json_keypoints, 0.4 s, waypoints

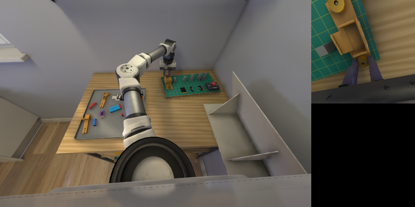R 883 -126 42, 1 0 -100, 6 100 0, 24. Base. Head -3 54. Camera 242 -4 571, 58 -3 -81, -6 -100 0
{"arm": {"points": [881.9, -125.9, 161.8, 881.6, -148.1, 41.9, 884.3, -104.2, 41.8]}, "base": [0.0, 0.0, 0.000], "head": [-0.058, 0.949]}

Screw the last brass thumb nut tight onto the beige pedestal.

{"arm": {"points": [881.9, -125.8, 160.8, 880.3, -164.5, 40.9, 885.6, -87.7, 40.8]}, "base": [-0.1, 0.0, 0.000]}
